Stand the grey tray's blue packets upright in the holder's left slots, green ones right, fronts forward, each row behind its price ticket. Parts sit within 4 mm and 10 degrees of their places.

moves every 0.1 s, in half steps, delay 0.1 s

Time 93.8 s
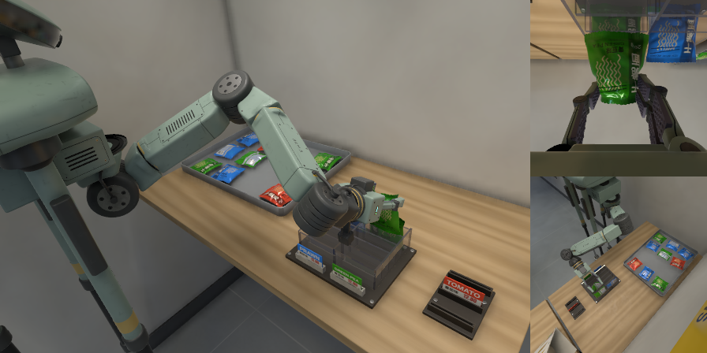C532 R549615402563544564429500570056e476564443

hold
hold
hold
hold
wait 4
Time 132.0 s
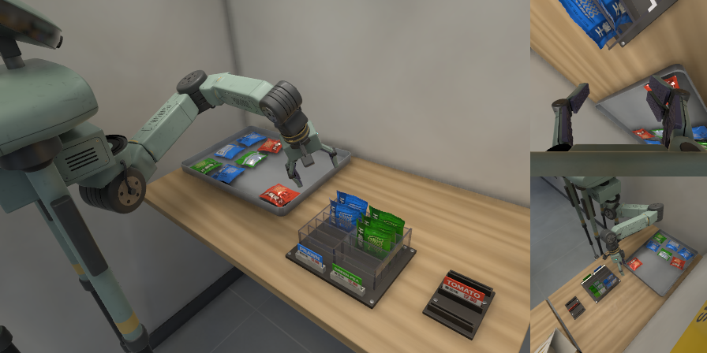C532 R517618443529591530406534490092e441574494

R477502561469428493500
R477504561472430496500e449496523
R479502560473428498500e448482517
R477500561474428500500
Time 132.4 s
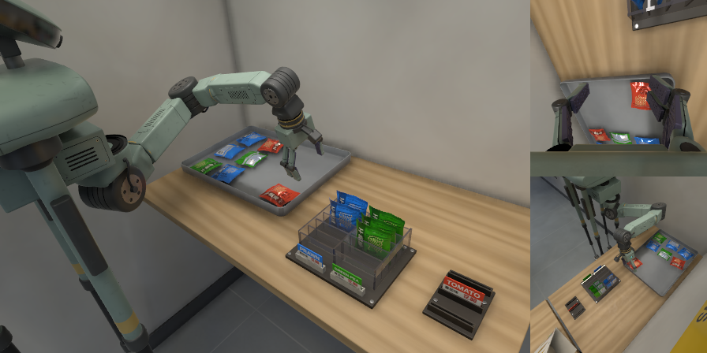C532 R513619456520596521427529439092e431577500

R477502561475428502500
R477502561477426503500
R477502561481426506500
R478502558481426508500
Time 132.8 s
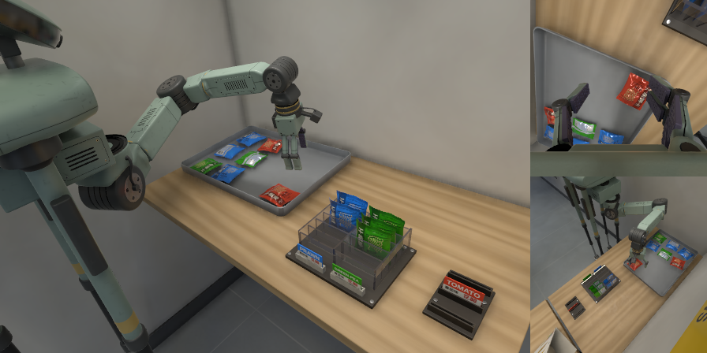C532 R508619469511599511469514406092e423577503

R477502561484426509500
R477502561486426508500
R479502560491426506500
R479502560495426504500
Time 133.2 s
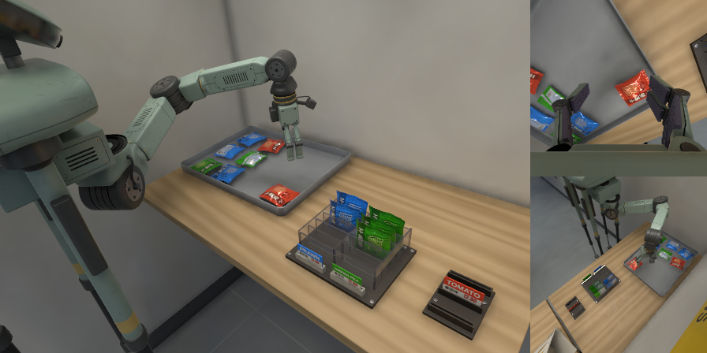C532 R504620482502600502522501403092e417577505

R480502562499426503500
R480502562501426502500
R478500563502424499500e471494503
R477500561502424499500
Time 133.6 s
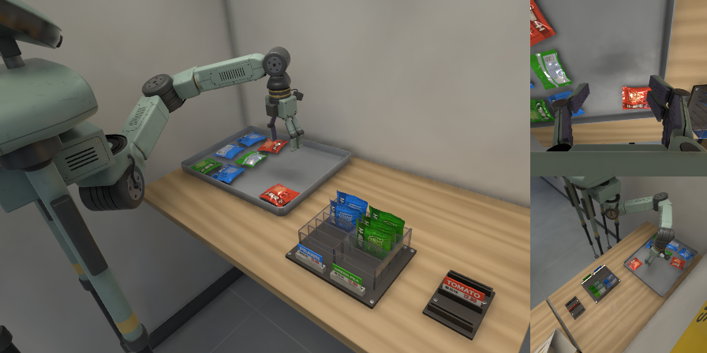C532 R500620495500600500569500428092e411575505

R479502560500428500500
R480502562500426500500
R480502562500426500500
R478502563501426502500
